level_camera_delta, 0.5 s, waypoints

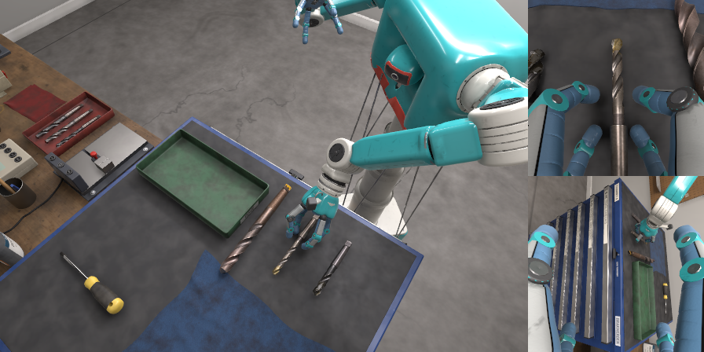R 150 561 887, 10 47 -88, -91 -31 -27, 126, tips 0 -73 123, 72 0 123, 0 72 123, -72 0 123. L 85 746 341, -44 71 -55, -86 -50 4, 45, tips 0 30 123, 29 0 123, 0 -29 123, -29 0 123. Camera 773, 0 82 57, 100 0 0

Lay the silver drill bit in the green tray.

R500500500 L500502500500500500500t500500500i500500500m500500500r500500500
